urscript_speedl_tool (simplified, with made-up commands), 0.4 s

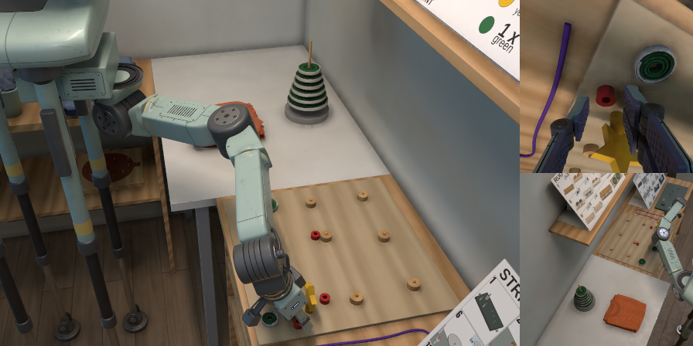R 76 890 708, 32 91 25, -61 0 79, 36. Base. Camera 1728, 0 60 80, 100 0 0

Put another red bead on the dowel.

speedl(in_tool([0.003, -0.001, 0.003, 0.01, 0.01, -0.01]), a=5)
rq_move(227)
set_base([0.000, 0.000, 0.000])
